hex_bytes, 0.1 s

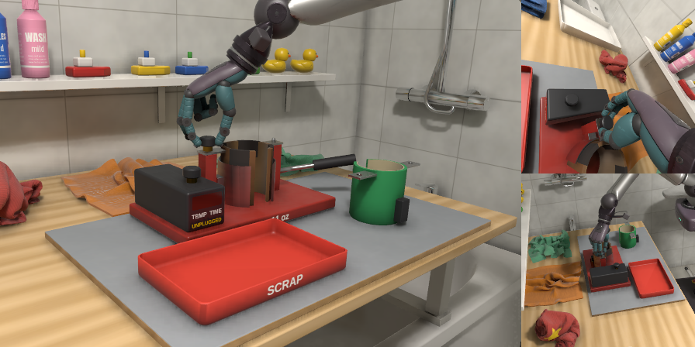R -84 168 827, 2 100 1, -100 2 -1, 22, tips 15 28 124, 24 64 125, 6 66 125, -10 41 58, -21 40 52. Camera 324, 1 26 96, 100 -4 0

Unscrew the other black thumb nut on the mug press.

7FB8017FE8017F85A1EDF800800800800800800800800800800800800800800800
